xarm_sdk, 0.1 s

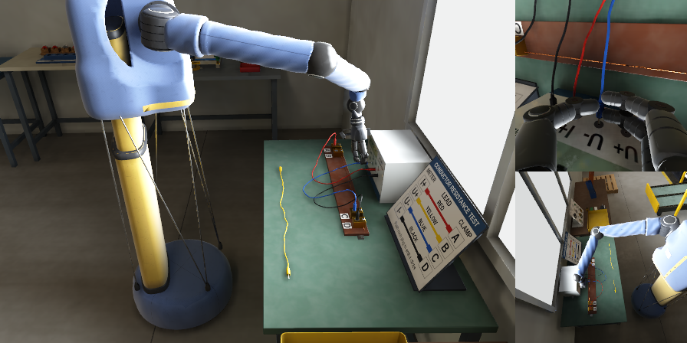R 873 -286 98, 7 -30 -95, 19 94 -28, 3, tips 0 -15 159, 15 9 160, -15 12 161. Base. Camera 100 -1806 1066, 16 84 -52, 98 -21 -3
arm.set_servo_cartesian([872.5, -285.6, 97.9, -163.6, 7.2, 170.7])
arm.set_gripper_position(17)
arm.move_thumb(0.0, -14.6, 159.3)
arm.move_index(15.2, 9.5, 159.8)
arm.move_middle(-15.2, 12.4, 161.0)
base.move(0.0, 0.0, 0.0)

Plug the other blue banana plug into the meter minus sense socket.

arm.set_servo_cartesian([876.0, -287.6, 95.2, -163.6, 7.3, 170.7])
arm.set_gripper_position(0)
arm.move_thumb(0.0, -1.3, 150.8)
arm.move_index(15.2, 1.0, 155.2)
arm.move_middle(-15.2, 0.4, 154.0)
